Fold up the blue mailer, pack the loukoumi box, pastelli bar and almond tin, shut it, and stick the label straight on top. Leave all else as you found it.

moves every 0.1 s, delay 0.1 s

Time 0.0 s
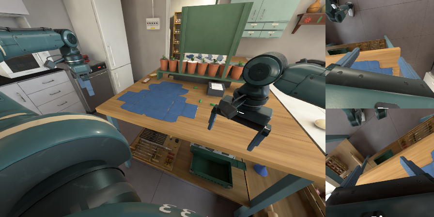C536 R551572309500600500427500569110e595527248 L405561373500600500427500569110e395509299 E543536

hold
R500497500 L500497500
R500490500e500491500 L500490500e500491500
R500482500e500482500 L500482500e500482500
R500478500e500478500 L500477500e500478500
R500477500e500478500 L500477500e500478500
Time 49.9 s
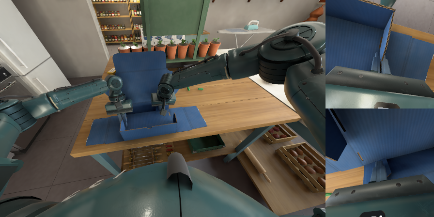C546 R494609356486594531402492480000e558519304 L450614329507593464402500482003e393557298 E506546

R529500479492495515500
R537500484489493519500
R539500494488493521500
R541497503491494520500
R543491507494496516500e545526478
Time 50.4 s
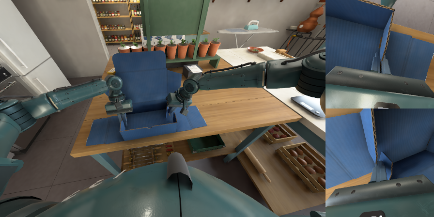C546 R511609349455589513412460475000e593533297 L450614329507593464402500482003e392557298 E506546

R543482504498498508500e535506478
R543475500e531493477
R544473498502500499500
R540475498502500499500
R524485499501500499500
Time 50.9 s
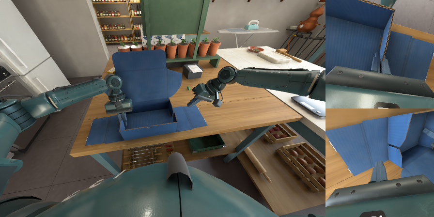C546 R536596350446584512417451473000e610530284 L450613329507593464402500482003e392557298 E506546

R507496499
hold
hold
R500501501
hold
R500501501
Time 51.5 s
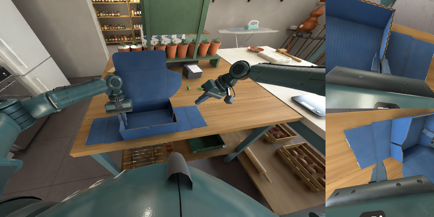C546 R540594350447584512417452473000e611530283 L450613329507593464402500482003e392557298 E506546

R500501502
hold
hold
hold
R517502497500500502500 L499504497498501495500
R534504494499499505500 L498504496499501491500
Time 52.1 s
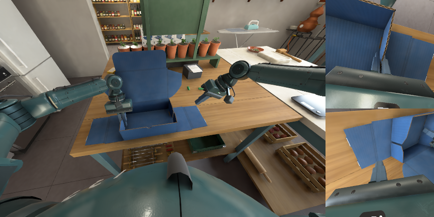C546 R541594350447584512417451472000e612531281 L450613329507593464402501482003e391557297 E506546

R536507494498498507500e516512483 L498503496500501490500
R527512496498498509500 L499502496499500490500
R510519498499497510500 L499502497499500491500
R496526499498497510500 L499502498500500494500
R485526501 L500502498499500497500
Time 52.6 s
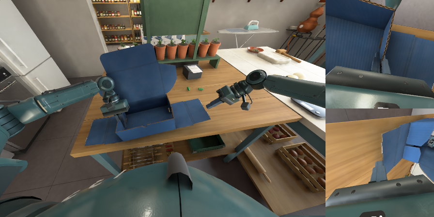C546 R554602347434575507427438471000e617542276 L449613328523591466403519484003e386558292 E506546

R480523502500500502510
R480516502500500501507 L500503499499500501500
R483506501500500502514 L500503499498500503500
R486489500500499504500e497497504 L500504499498499506500
R488474499499498505527e500491501 L501505499497499509500
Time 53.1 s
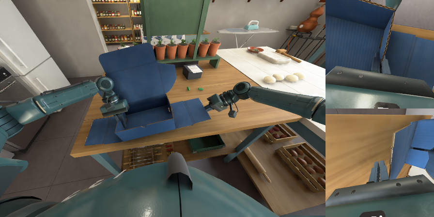C546 R544610348429570506431433471012e613546280 L449613328521591465403516484003e388558293 E506546

R482470498498498507500e499493502 L500505499497500509500
R475474496498498509523 L500505499497500508500
R470479495499498509500 L500506499497500507500
R467483494499498507517 L500506499498500505500
R465488494499499505500
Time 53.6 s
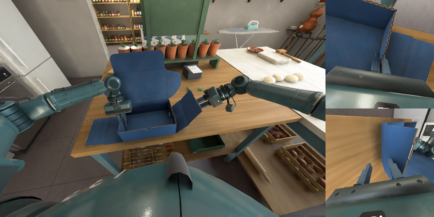C546 R532596346420560501443424470052e611545282 L450614329508593463401501483003e392558297 E506546

R465493495499499503510e491497509
R466498495500499500500
R467500495500500498503
R471502495501502495500
R476504497501502492500
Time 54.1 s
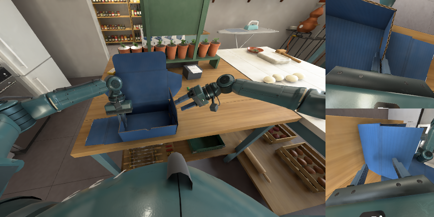C546 R513594343419559501444423471069e605542288 L450614329507593463401501483003e392558297 E506546

R481504499502502489500e484475513 Le501503500
R486505500502504486500
R491505501503505483500
R494506502503504482497
R495508503504504482500
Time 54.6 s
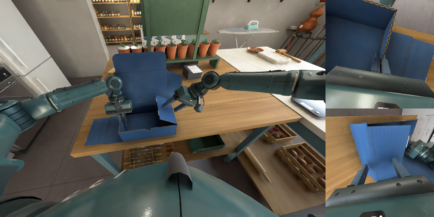C546 R505595342437577508425441471069e595525295 L450614329506593463401500483003e392558298 E506546

R496509504504505482496e464463509
R497509505505506483500e460462506
R499510505506505483495e461471505
R500511505506505483500e464480504
R500511506506506483491e465487504
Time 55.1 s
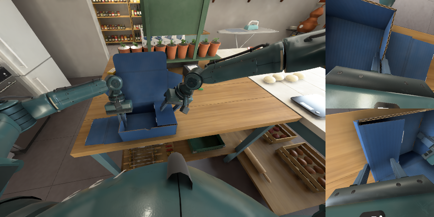C546 R504600344466592521408471475058e575509298 L450614329506593463401500484003e392558298 E506546

R501511506507506485500e469493504
R501513506507504487492e474499504
R502516506506503490500e481506505
R501519506505503493500e489514507
R502520504504503494500e495519508
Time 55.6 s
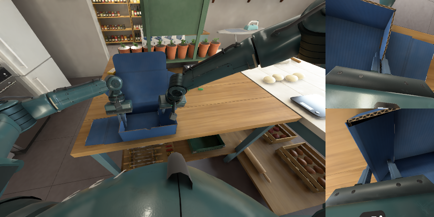C546 R505606346491593535402498481042e562509301 L450614329506593463401500483003e392558298 E506546

R502519503504502495500e497519507
R503514503503502494500e497517506
R504508502502503493492e497515505
R504504501501503495500e501511503
R503502501500501499477e505509502
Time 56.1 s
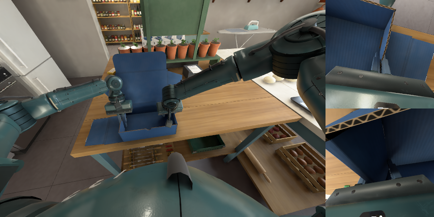C546 R507612347504591541401510487038e561517304 L450614329506593463401500483003e392558298 E506546

R502502501499499502500
R502502501499498504490
R502501500498497504490
R503499501498497506490
R503498501498497506477
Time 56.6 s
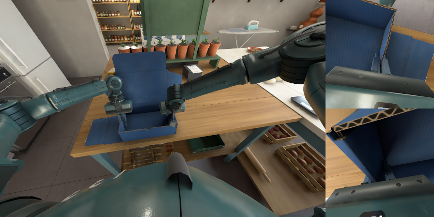C546 R508612347493592539402500482019e571519303 L450614329506593463401500484003e392558298 E506546

R504498501499498504500
R501498500500500500500
R500498500500500498500
R499499500500501497500
R499501500500501497500
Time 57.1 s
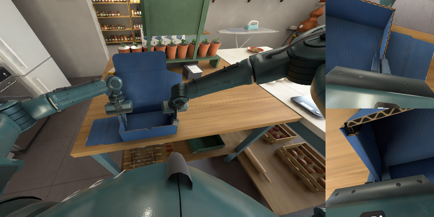C546 R509611348493592539402500483009e570519303 L450614329507593463401501484003e392558298 E506546

R499500500500501498500
hold
R499501501
hold
L498506499498499501510
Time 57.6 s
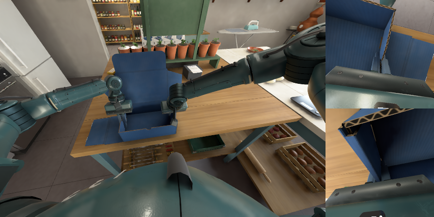C546 R509611348495592539401502483009e569518303 L450614329507593463401501484003e392558297 E506546

L498505499
R499502501 L497503498498500501517
R499503501500500500500 L497502498498500500500
L497497498499499500500
L498479501505499501500
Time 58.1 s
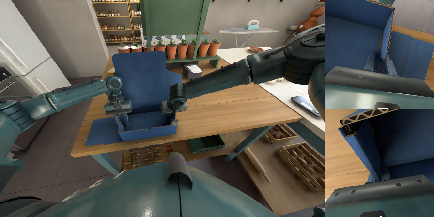C546 R508612348494592539401501483009e570519302 L449613328506593463401499483025e392557297 E506546

L497460506511500501493
L493455506514500500500
L487461503515499497492
R501500500499500500500 L476471500516499492500
R501500500499500501500 L466481497516499488496
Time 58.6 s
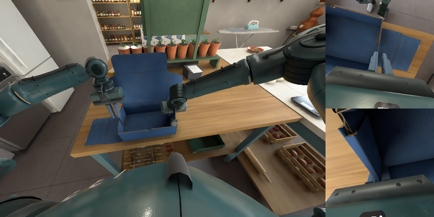C546 R509612348494592538401500483009e570519302 L442593330511599489402509483012e380548287 E506546

R501500500500500502500 L460489493515499486500
R500500500500500503500 L457493492515500485495
R500500500499500504500 L458498491514500485500
R500499500499500504500 L460503490513501486500
R501499500499500505500 L461509490512501488500e494477446
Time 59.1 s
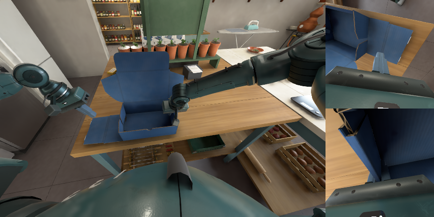C546 R509612348489592538402495483009e573520302 L420590325538591516409540490000e365536250 E506546

R501499500499500505500 L463513490511501489500
R500499500499500506500e508500498 L469517491510502489500
R501499500499500506500 L475520492508503489500
R501499501499500506500 L488524496506503489500
R501499500499500506500 L502527501504503489500
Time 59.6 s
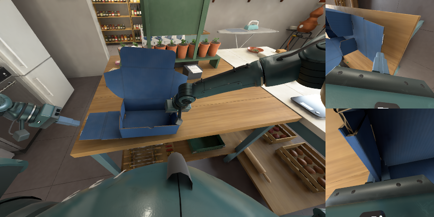C546 R510611348480591536403485483009e579521301 L405600321557577529420560501000e365531236 E506546

R501499500499500504500 L513527505501502493500
L518524508500501498510
L519518508500500499506
R499500500501500498500 L517509507500500499516
R498501500502500494500 L513491504501501497500
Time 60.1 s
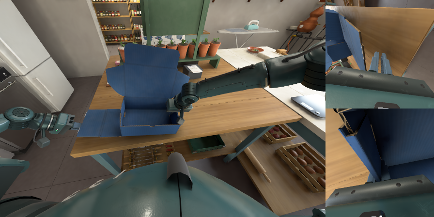C546 R510611348478591536403483483009e580521300 L414611325563572529424565503007e364535245 E506546

R498501500502500490500 L511475503501502495526
R498501499502500490500 L517470503501502492500
R499501499502500491500 L524473504502502491523
R500501500501500492500 L529477505502502492500
R500501500501500494500 L533482506501502493517
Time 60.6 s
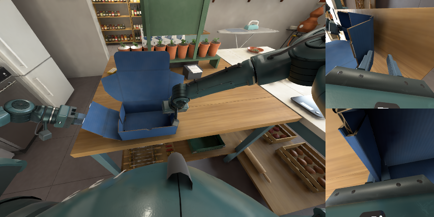C546 R509612347492592538401499483009e571519302 L425597327573562529434575507048e364535245 E506546

L535487506501502494500
R501501500500500498500 L535491506501501496510
L534495506500500499500
L533498505500500502503
L530502505499499504500
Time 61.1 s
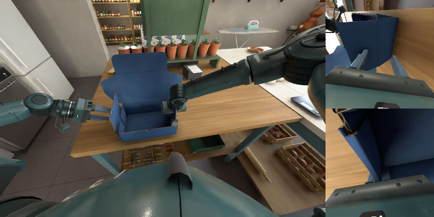C546 R509612347494592539402501483009e570519302 L444593330576559528437577509069e365539253 E506546

L525503504499498507500
L519503504499497510500
L513503504498497513500
L508505504497496516500
L505506504497495518497
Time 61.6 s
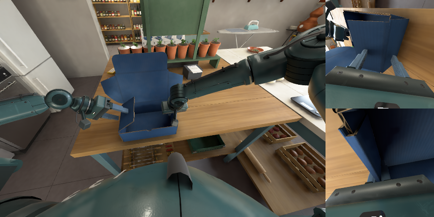C546 R509612348494592539401501483009e570519302 L453595332560574529422562503069e368542264 E506546

L503507504498495518500e510500527
L502509504498495518497e512499529
L501510505498495518500e514503530
L500510504499495518495
L499509505501494518500
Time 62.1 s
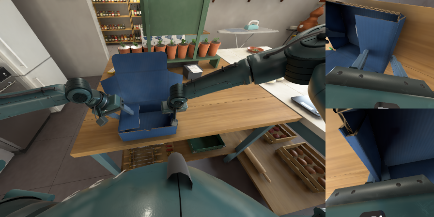C546 R509611348494592539401501483009e570519302 L454599334529591531406533493058e374543279 E506546

L498511505501494518491
L497513504501495517500
L497514504501496515492
L496516504502496512500
L496519504503497509500
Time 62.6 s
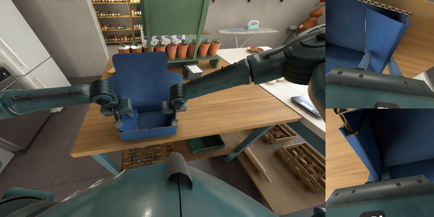C546 R509612348494592539401501484009e570519303 L453604337498594535401503484044e384545292 E506546

L496520503502498506500
L496520501502498505500
L496514500501497507500
L496509499499497508492
L496504499499498505500
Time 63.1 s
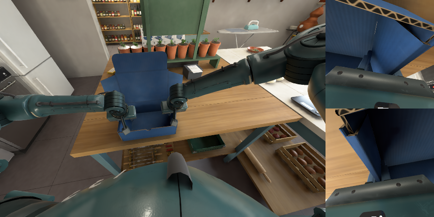C546 R509612348494592539401501483009e570519302 L451612337484591537403491479044e389549296 E506546

L496502499499499502490
L498501500500501498490
L497500500500502495490
L497499499501503493490
L496498499501503493490
